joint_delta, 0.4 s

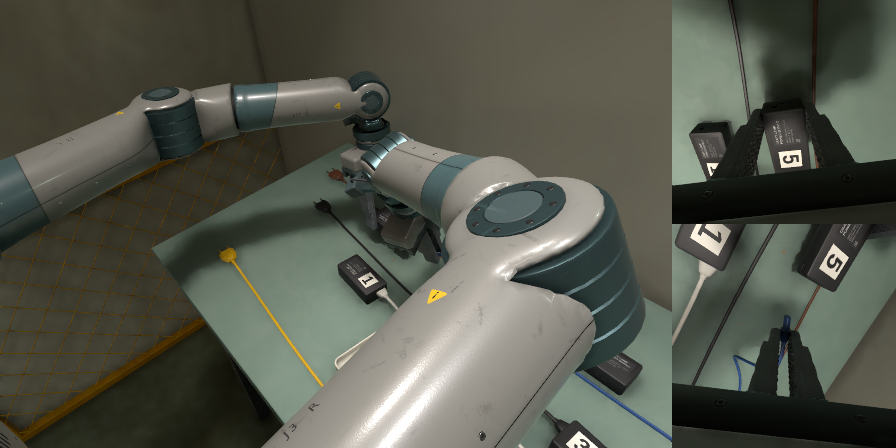R joints 99 2 -116 76 83 -61 -28, 745 63 82, 38 1 -93, 88 29 37, 11. L joints 84 26 -88 57 -88 84 -62, 771 223 56, -3 -12 -99, 100 -3 -2, 49. Torso joints 671. Camera 297 -308 663, 42 63 -65, 77 -63 -11

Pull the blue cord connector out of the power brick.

R419411547218660368202489 L479505497508487467500490
